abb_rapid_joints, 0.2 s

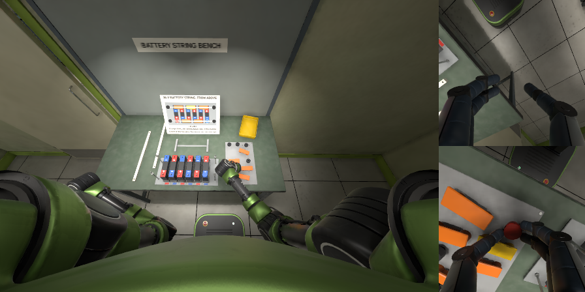R joints -33 -2 83 -40 -86 -80, 413 -86 895, 1 0 -100, -48 88 0, 26, tips 0 -22 146, 12 22 146, -12 20 147. L joints 60 -6 113 -39 -97 -109, 197 561 1052, 0 0 -100, -76 64 -1, 40, tips 0 29 146, 12 -28 147, -12 -28 147. Torso joints 845. Base. Head 0 60. Camera 99 1 1834, 50 0 -87, 0 -100 0
T_ROB_R: MoveAbsJ [-33.5,-2.2,82.9,-40.1,-85.5,-80.3], vmax, fine, tool0;
T_ROB_R: g_MoveTo 25.7;
T_ROB_R: Set_thumb [0.0,-21.7,145.6];
T_ROB_R: Set_index [11.5,21.9,146.4];
T_ROB_R: Set_middle [-11.5,20.2,146.6];
T_ROB_L: MoveAbsJ [60.2,-5.5,112.9,-39.2,-96.9,-108.9], vmax, fine, tool0;
T_ROB_L: g_MoveTo 39.8;
T_ROB_L: Set_thumb [0.0,29.1,145.8];
T_ROB_L: Set_index [11.5,-28.0,146.8];
T_ROB_L: Set_middle [-11.5,-27.7,147.0];
Set_torso [845.2];
Set_base [0.0,0.0,0.0];
Set_head [-0.1,60.0];

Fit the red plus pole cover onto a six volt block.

T_ROB_R: MoveAbsJ [-33.4,-3.2,88.5,-40.0,-89.0,-83.3], vmax, fine, tool0;
T_ROB_R: g_MoveTo 9.6;
T_ROB_R: Set_thumb [0.0,-13.0,142.7];
T_ROB_R: Set_index [11.5,16.6,144.7];
T_ROB_R: Set_middle [-11.5,13.4,144.7];
T_ROB_L: g_MoveTo 39.9;
T_ROB_L: Set_thumb [0.0,29.0,145.8];
T_ROB_L: Set_index [11.5,-28.1,146.7];
T_ROB_L: Set_middle [-11.5,-27.5,147.1];
